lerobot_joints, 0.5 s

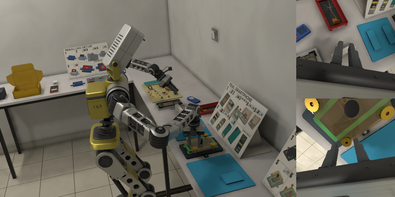R joints 65 55 -71 107 -104 92 -23, 424 -249 856, 0 0 -100, 95 -31 0, 38. L joints 17 91 -26 132 -111 39 22, 425 277 948, 63 -33 -70, -47 -88 0, 14. Torso joints 379. Base. Camera 120 -1704 1835, 5 91 -42, 99 -10 -10
{"right_j1.pos": 64.7, "right_j2.pos": 54.9, "right_j3.pos": -70.8, "right_j4.pos": 106.8, "right_j5.pos": -103.9, "right_j6.pos": 92.2, "right_j7.pos": -22.6, "right_grip.pos": 34, "left_j1.pos": 16.7, "left_j2.pos": 91.4, "left_j3.pos": -26.0, "left_j4.pos": 131.6, "left_j5.pos": -110.6, "left_j6.pos": 38.7, "left_j7.pos": 21.6, "left_grip.pos": 13, "t1.pos": 378.8, "forward.pos": 0.0, "left.pos": 0.0, "turn_left.pos": 0.0}

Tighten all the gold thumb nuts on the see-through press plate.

{"right_j1.pos": 64.4, "right_j2.pos": 55.3, "right_j3.pos": -74.7, "right_j4.pos": 105.6, "right_j5.pos": -105.4, "right_j6.pos": 87.8, "right_j7.pos": -76.4, "right_grip.pos": 34, "left_j1.pos": 16.7, "left_j2.pos": 91.3, "left_j3.pos": -26.0, "left_j4.pos": 131.6, "left_j5.pos": -110.6, "left_j6.pos": 38.7, "left_j7.pos": 21.6, "left_grip.pos": 13, "t1.pos": 378.8, "forward.pos": -0.1, "left.pos": -0.2, "turn_left.pos": 0.0}
